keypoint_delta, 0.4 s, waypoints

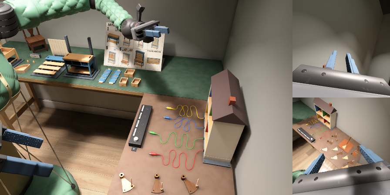R -209 345 255, 73 65 22, 54 -34 -77, 110. L 53 312 758, 59 -24 -77, -78 6 -62, 30. Base. Camera 1595, -1 63 78, 100 1 0

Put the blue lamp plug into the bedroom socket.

R500501500 L538538500581505561551516586 B500500500
